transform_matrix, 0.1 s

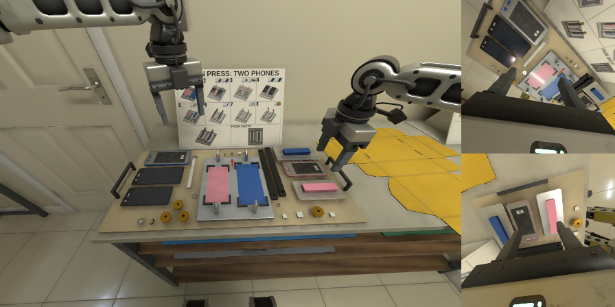R 430 -284 939, 0 0 -100, -100 -1 0, 72. L 495 109 1040, 0 0 -100, 49 -87 0, 85. Base. Camera 124 -3 1230, 75 -2 -66, -3 -100 0
right matrix: 0.009 -1.000 0.001 0.430 -1.000 -0.009 -0.002 -0.284 0.002 -0.001 -1.000 0.939; gripper: 0.072
left matrix: 0.872 0.489 0.000 0.495 0.489 -0.872 0.001 0.109 0.000 -0.001 -1.000 1.040; gripper: 0.085
base: 0.000 0.000 0.000

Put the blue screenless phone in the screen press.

right matrix: 0.012 -1.000 -0.002 0.415 -1.000 -0.012 -0.001 -0.290 0.001 0.002 -1.000 0.929
left matrix: 0.639 0.769 -0.001 0.513 0.769 -0.639 0.000 0.146 0.000 -0.001 -1.000 0.999
